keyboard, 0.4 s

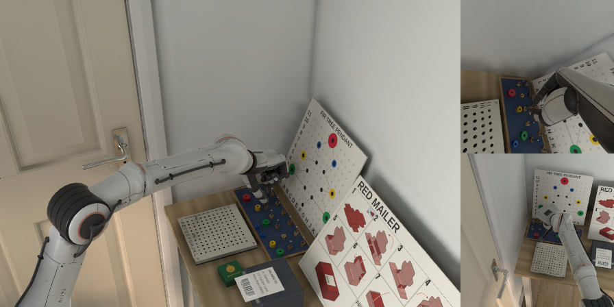R 82 1105 1235, 26 97 -3, 40 -8 91, 3, tips 21 49 177, 22 84 179, 8 62 105, -14 57 94, -30 56 84. Base. Camera 1169, -1 61 79, 100 2 0

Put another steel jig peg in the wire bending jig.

> a1 f13 w1 x1
